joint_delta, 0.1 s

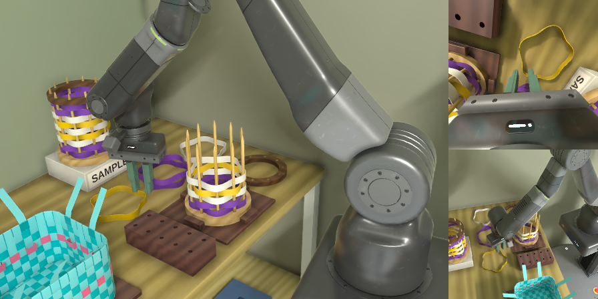R joints -2 46 88 0 46 81, 563 -46 43, 0 0 -100, 98 20 0, 20. Torso joints 462. Camera -23 680 613, 41 -78 -47, -89 -45 -4

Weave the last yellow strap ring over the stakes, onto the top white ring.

R499507500500494511500
